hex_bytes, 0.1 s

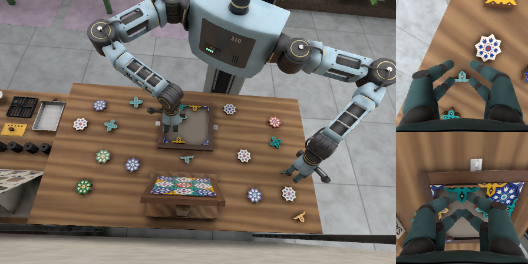R -41 843 414, 0 100 0, 5 0 100, 12, tips 19 -14 130, 19 14 130, -19 6 131, -19 -5 131. L 471 842 214, 10 98 -17, -87 0 -49, 27, tips 19 22 131, 19 -22 131, -19 -22 131, -19 21 131. Base. Camera 897, 7 91 42, 100 -8 0

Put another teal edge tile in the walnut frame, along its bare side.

7FC7FE81D800800800FFF8008008008008008008008008008008008007FD807808800800800C0A800800800800800800800800800800800800800800800
